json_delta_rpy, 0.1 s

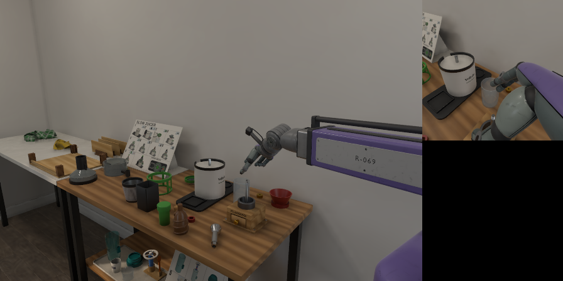R 726 -45 238, 49 31 -81, 59 -81 5, 77, tips 15 2 122, 24 93 122, 6 93 123, -9 32 78, -19 32 71. Base. Camera -45 641 596, 80 -55 -25, -57 -82 -1

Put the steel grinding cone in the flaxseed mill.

{"arm": {"position": {"x": -1.1, "y": 5.9, "z": -4.0}, "rotation": {"roll": -1.8, "pitch": 1.6, "yaw": 3.6}, "grip": 0.62, "thumb": {"thumb_x": 0.1, "thumb_y": 3.1, "thumb_z": 0.1}, "index": {"index_x": 0.0, "index_y": -3.7, "index_z": 0.5}, "middle": {"middle_x": 0.0, "middle_y": -3.4, "middle_z": 0.1}}}
